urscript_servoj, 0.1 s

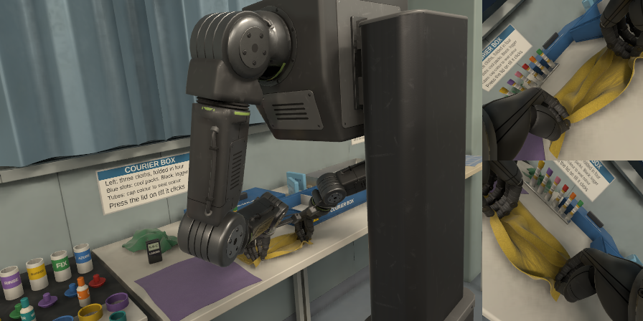R joints -16 43 -36 111 -13 -49 65, 327 -224 12, 1 0 -100, 100 -5 1, 0, tips 14 36 102, 18 48 105, 3 48 105, -11 45 102, -23 47 92. L joints 10 11 -68 90 -20 -62 62, 351 -59 12, 3 -2 -100, -97 26 -4, 0, tips 14 -38 102, 18 -49 105, 3 -46 104, -10 -45 102, -24 -47 92. Torso joints 882. Base. Camera -352 564 473, 76 -63 -19, -65 -75 -10
servoj([-0.2832, 0.7442, -0.6347, 1.9300, -0.2299, -0.8583, 1.1266]) # right
rq_move(255) # right
set_thumb([0.014, 0.036, 0.102]) # right
set_index([0.018, 0.048, 0.105]) # right
set_middle([0.003, 0.048, 0.105]) # right
set_ring([-0.011, 0.045, 0.102]) # right
set_little([-0.023, 0.047, 0.092]) # right
servoj([0.1751, 0.1881, -1.1844, 1.5757, -0.3536, -1.0776, 1.0800]) # left
rq_move(255) # left
set_thumb([0.014, -0.038, 0.102]) # left
set_index([0.018, -0.049, 0.105]) # left
set_middle([0.003, -0.046, 0.104]) # left
set_ring([-0.010, -0.045, 0.102]) # left
set_little([-0.024, -0.047, 0.092]) # left
set_torso([0.882])
set_base([0.000, 0.000, 0.0000])

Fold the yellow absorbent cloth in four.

servoj([-0.2975, 0.7486, -0.6245, 1.9489, -0.2536, -0.8596, 1.1362]) # right
set_thumb([0.014, 0.046, 0.098]) # right
set_index([0.017, 0.041, 0.102]) # right
set_middle([0.003, 0.044, 0.103]) # right
set_ring([-0.011, 0.044, 0.102]) # right
set_little([-0.023, 0.046, 0.092]) # right
servoj([0.1727, 0.1952, -1.1834, 1.5995, -0.3632, -1.0870, 1.0787]) # left
rq_move(253) # left
set_thumb([0.015, -0.046, 0.098]) # left
set_index([0.017, -0.043, 0.102]) # left
set_middle([0.003, -0.045, 0.104]) # left
set_little([-0.023, -0.046, 0.092]) # left
set_base([0.000, 0.000, 0.0002])
